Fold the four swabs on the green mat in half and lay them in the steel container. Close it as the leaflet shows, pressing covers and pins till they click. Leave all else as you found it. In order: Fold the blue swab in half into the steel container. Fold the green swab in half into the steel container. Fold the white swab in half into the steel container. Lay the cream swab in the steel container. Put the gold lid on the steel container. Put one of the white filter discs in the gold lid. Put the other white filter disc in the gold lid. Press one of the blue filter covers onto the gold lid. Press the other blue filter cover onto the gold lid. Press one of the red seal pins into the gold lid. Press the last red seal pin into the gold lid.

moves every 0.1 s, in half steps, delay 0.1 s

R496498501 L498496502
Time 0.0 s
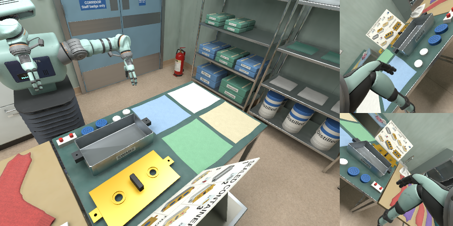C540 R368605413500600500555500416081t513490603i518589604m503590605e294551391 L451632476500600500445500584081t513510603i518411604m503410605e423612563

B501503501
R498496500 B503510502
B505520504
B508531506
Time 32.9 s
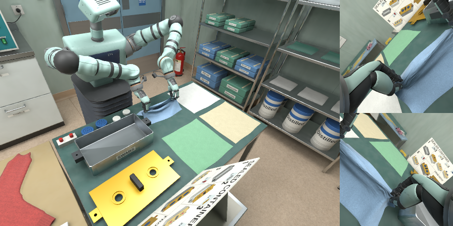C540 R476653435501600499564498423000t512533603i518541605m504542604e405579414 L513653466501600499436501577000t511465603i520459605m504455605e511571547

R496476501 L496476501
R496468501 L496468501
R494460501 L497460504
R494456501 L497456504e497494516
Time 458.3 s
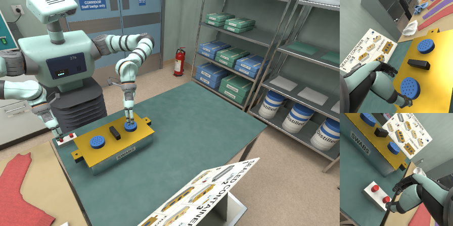C540 R387652384500600500565500424029t513518605i518560605m504560605e305584378 L463633399500600500475500597067t513501605i518421605m503421605e472584494

hold
R498496502
R498496500
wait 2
L499496504
hold
R499498504
R499502504
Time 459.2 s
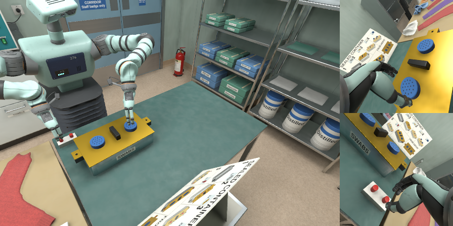C540 R387652384500600500565500424029t513518605i518560605m504560605e304584378 L463633399500600500475500597067t513501605i518421605m503421605e472584494

R500506502
R500508502
R500512502
R499516504
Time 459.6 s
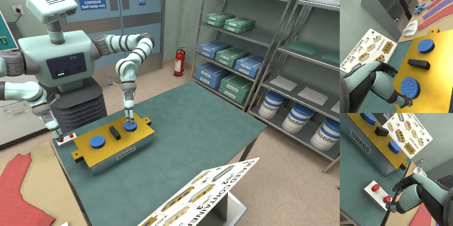C540 R387653384500600500565500424029t513518605i518560605m504560605e305585377 L463633399500600500475500597067t513501605i518421605m503421605e472584494

R499516504
R499512504
R500510502
R500506502
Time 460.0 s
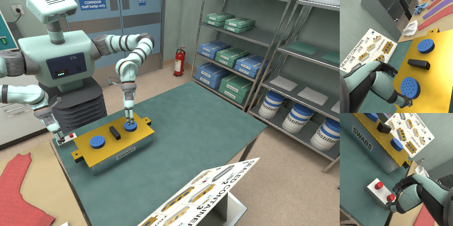C540 R387657385500600500565500424029t513518605i518560605m504560605e306587377 L463633399500600500475500597067t513501605i518421605m503421605e472584494

R500502502
hold
hold
hold
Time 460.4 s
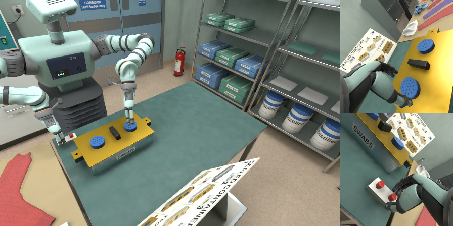C540 R387659384500600500565500424029t513518605i518560605m504560605e306588376 L463633399500600500475500597067t513501605i518421605m503421605e472584494

Rt500506500i500496500m500495500
hold
Rt500506500i500496500m500495500
Rt500505500i500496500m500495500
Rt500505500i500496500m500495500
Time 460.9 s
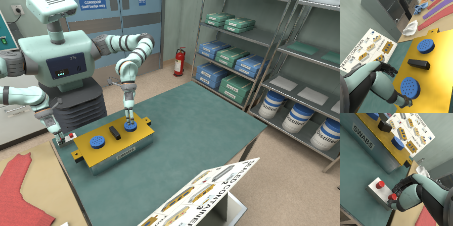C540 R387659384500600500565500424019t513524605i518556605m504555605e306588376 L463633399500600500475500597067t513501605i518421605m503421605e472584494

Rt500505500i500496500m500495500
Rt500505500i500496500m500495500
Rt500501500i500496500m500495500
Ri500495500m500500499
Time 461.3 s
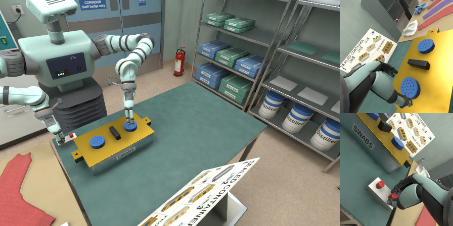C540 R387659384500600500565500424011t513528605i518552605m504550606e306588376 L463633399500600500475500597067t513501605i518421605m503421605e472584494

Rt500509497i500497499m500497498
Rt502523491i499490496m500494497
Rt503531485i499485492m500490495
Rt503524489i499487494m500492496
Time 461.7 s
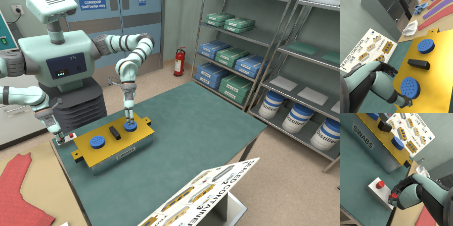C540 R387659384500600500565500424008t513530604i518550605m504549605e306588376 L463633399500600500475500597067t513501605i518421605m503421605e472584494

Rt503523490i499486494m500491496
Ri498487495
Rt502522491
hold
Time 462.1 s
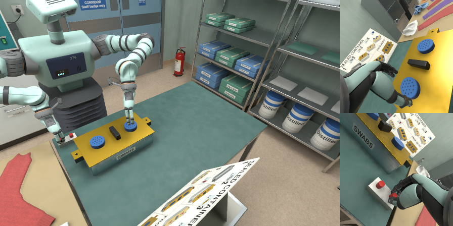C540 R387659385500600500565500424007t513531604i518550605m503549605e306588376 L463633399500600500475500597067t513501605i518421605m503421605e472584494

R500496502
R500492502
R500486502
R500482500
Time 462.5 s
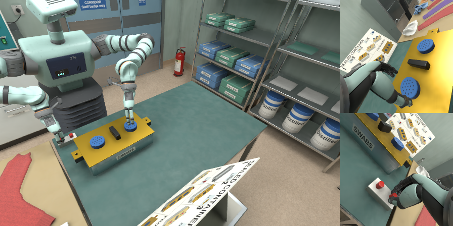C540 R387658385500600500565500424007t513531604i517551605m502549605e306587376 L463633399500600500475500597067t513501605i518421605m503421605e472584494

R500480500
R500478502
R500478502
R500480500
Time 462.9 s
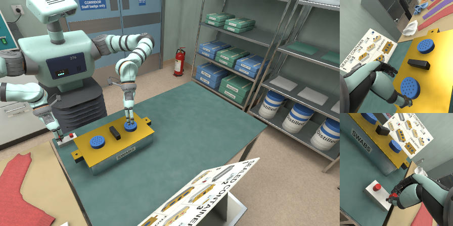C540 R387654384500600500565500424007t513531604i517551605m502549605e305586377 L463633399500600500475500597067t513501605i518421605m503421605e472584494

R500482502
R500484502
hold
R500494502
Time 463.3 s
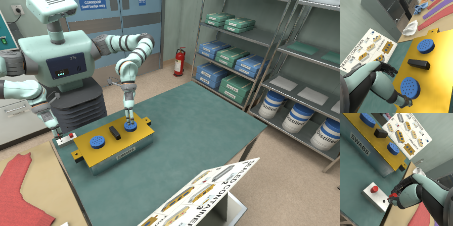C540 R387651384500600500565500424007t513531604i517551605m502549605e305584378 L463633399500600500475500597067t513501605i518421605m503421605e472584494

hold
Rt501521491i500485494
hold
R500494502
R500486500500500498500
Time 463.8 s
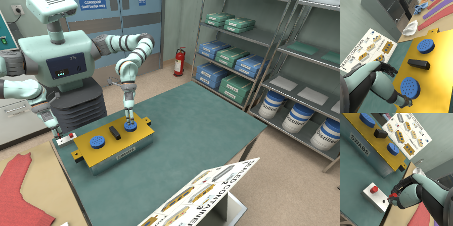C540 R387651384500600500565500424006t513531604i519550605m502549605e305584378 L463633399500600500475500597067t513501605i518421605m503421605e472584494

R502476498i497489495m502490495
R504468499499500496500
R507464497499500496500
R509458493499498494500e499482508
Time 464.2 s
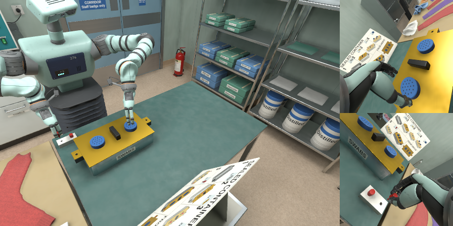C540 R388646384502600500565499424006t512531604i518549604m503550606e303582378 L463633399500600500475500597067t513501605i518421605m503421605e472584494

R516460489499500494500
R521470483
R528480479
R535488472
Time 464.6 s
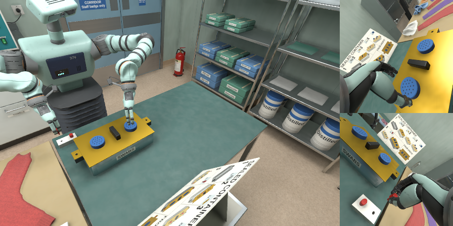C540 R392639381505600499565496424006t512531604i518549604m503550606e303579379 L463633399500600500475500597067t513501605i518421605m503421605e472584494

R538494470
R538494470t503523490i499487495m501488495
R538494468t502521491i499488495m501489495
R538494468t503524489i499486494m501488494
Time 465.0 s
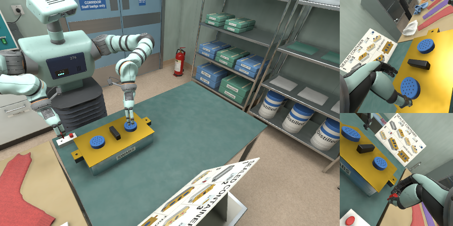C540 R400638374505600500565497424006t512531604i518549604m503550606e310579378 L463633399500600500475500597067t513501605i518421605m503421605e472584494

R536494470t503522490i499487494
R538494468t503525488i499485493m501487493
R538494468t503524489i499486494
R538494468t503525488i500485494
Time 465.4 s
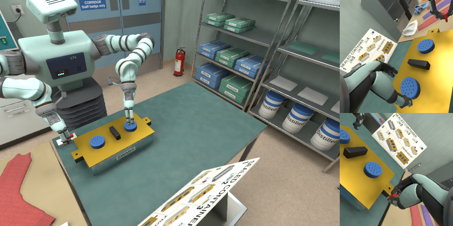C540 R409637366505600500565497424006t512531604i517549604m502550606e317581377 L463633399500600500475500597067t513501605i518421605m503421605e472584494

R531500473498500498500t504528485i500483492m502486493
R522508481t504529485i500482492
R514510490t503526487i499484493 L498496502
R507512495t502520491i501488495m504489494
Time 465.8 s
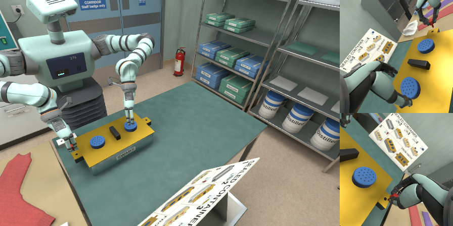C540 R416638360505600500565496424005t512532604i516549604m500549605e324583377 L463633399500600500475500597067t513501605i518421605m503421605e472584494

R502510500m504489494
Rt500518492m504487493
Rt501517492i497492496
R498496502
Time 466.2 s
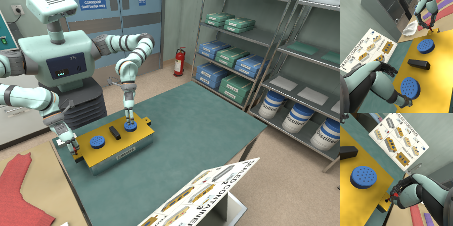C540 R417640359506600499565496424003t512534603i519546603m502553606e325584377 L463633399500600500475500597067t513501605i518421605m503421605e472584494

hold
Rt506518493i498495498
R500498502t507519492i499500500m499482491
R500500502i500504502m499481491
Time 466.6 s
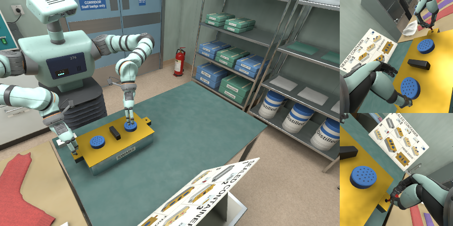C540 R417640359506600499565496424002t509533603i517539600m506554607e325584377 L463633399500600500475500597067t513501605i518421605m503421605e472584494

R497502504t506517493i500499499m499483492
R497502504t504517492i500493497m499496499
R500502502t504519490i500490496m498496499
R500502502t501498503i500504504m498501503
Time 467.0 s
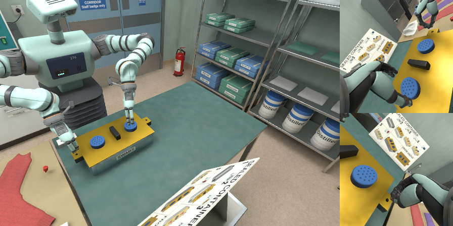C540 R417641359506600499565496424000t512538602i517543602m505543602e325585377 L463633399500600500475500597067t513501605i518421605m503421605e472584494

Ri500504503m499499502
Rt502498502i499501502m500498501
Ri500496500m500497500
Rt502511496i499493497m500497498
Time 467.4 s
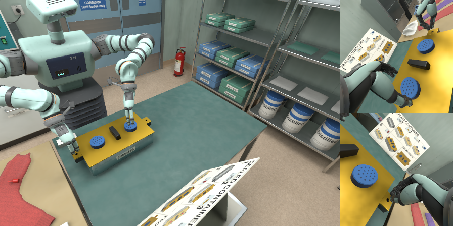C540 R417642359506600499565496424000t512536605i518546605m503544605e325585377 L463633399500600500475500597067t513501605i518421605m503421605e472584494

Rt502518492i499488494m500497498
Rt502517493i499493496m501496497
Rt501501500i499507502m501492491
Rt500477504i498528504m502489477
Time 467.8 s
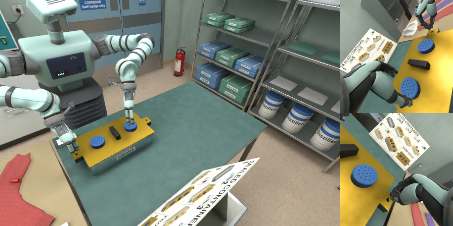C540 R417642359506600499565496424000t511540603i518543604m503543605e325585377 L463633399500600500475500597067t513501605i518421605m503421605e472584494

Rt499463503i498534502m501492465
Rt497456500i497535498m500499466
Rt500468497i496524495m500504479
Rt502480496i497513496m500503491
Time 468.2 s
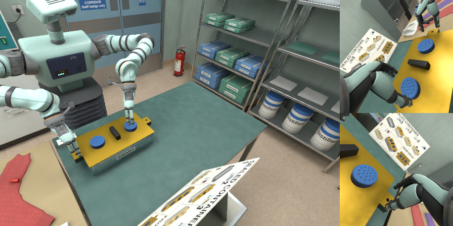C540 R417642359506600499565496424033t511510607i516576608m505533571e325585377 L463633399500600500475500597067t513501605i518421605m503421605e472584494

Rt502490498
hold
hold
hold
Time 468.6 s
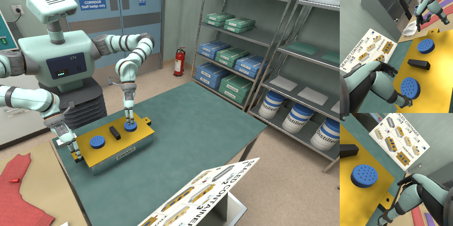C540 R417642359506600499565496424060t513490603i513589604m505536563e325585377 L463633399500600500475500597067t513501605i518421605m503421605e472584494

R490498498500502502500t500505501i500489502
R481498495497504504500t499511501i499484502
R471498491497506508500t499515501i499484501
R462500487496508510500t500513500i500488500
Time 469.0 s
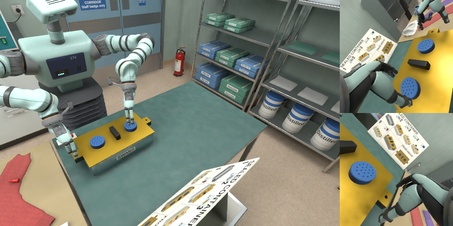C540 R414642358504600498564496423048t513497605i513577606m505536563e324585377 L463633399500600500475500597067t513501605i518421605m503421605e472584494

R450502483494510511500t500511500i500490500
R442504482493512515500t500512500i500488500
R441502479493514517500t500513500i500490500
R441502479493514515500i500495500
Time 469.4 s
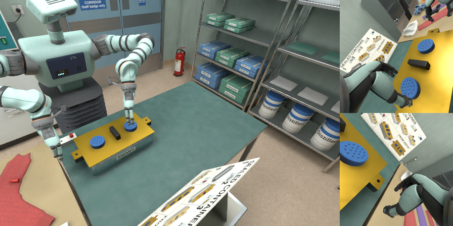C540 R403643353493600494557499418027t513511605i513564606m505536562e319582377 L463633399500600500475500597067t513501605i518421605m503421605e472584494

R441502478493514515500t500501499i500495499
R441502479493514517500t501511497i502485496m500500498
R441504479493514517500t500502500i500499500m500501500
R443506480493514515500t501509499i501492499m500500499
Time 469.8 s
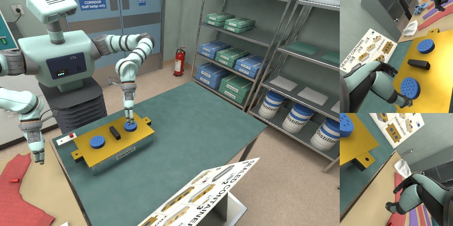C540 R389645348481598490548501412012t513520603i514553604m505536561e314580378 L463633399500600500475500597067t513501605i518421605m503421605e472584494

R445512478493514515500t500498502i499507502m500500501
R447518479493514517500t499498501
R451526479493516519500t499496501
R454530482491516519500
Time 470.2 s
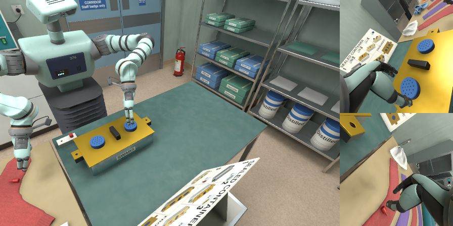C540 R377649343468594488538501408014t513521605i513558605m505536562e311580378 L463633399500600500475500597067t513501605i518421605m503421605e472584494

R462530485491514517500
R470526487494510513500
R477518490496508510500
R483512495497506508500
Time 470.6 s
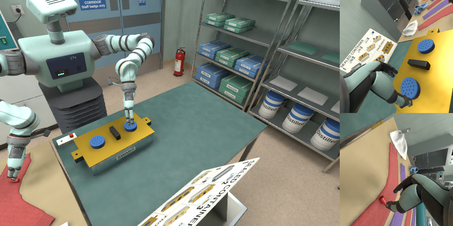C540 R368655339456589487529500404016t513520605i513559606m505536562e314581377 L463633399500600500475500597067t513501605i518421605m503421605e472584494

hold
R498498502
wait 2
R499502504
R499506504
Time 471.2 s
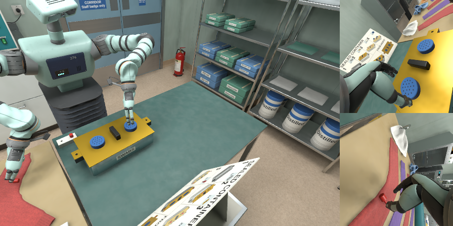C540 R367657338454588487527500404016t513520605i513559606m505536562e314582377 L463633399500600500475500597067t513501605i518421605m503421605e472584494

R498508502
R498512502
R497514504
R498514502
